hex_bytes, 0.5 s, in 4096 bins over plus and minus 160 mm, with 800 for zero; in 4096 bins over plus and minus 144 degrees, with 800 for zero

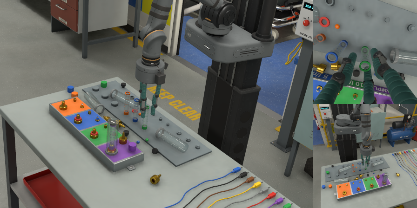R 47 905 1527, 0 100 1, 99 -1 13, 35. Base. Camera 990, 5 50 87, 100 -9 0

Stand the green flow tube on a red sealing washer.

800800800800800800DFB800800800
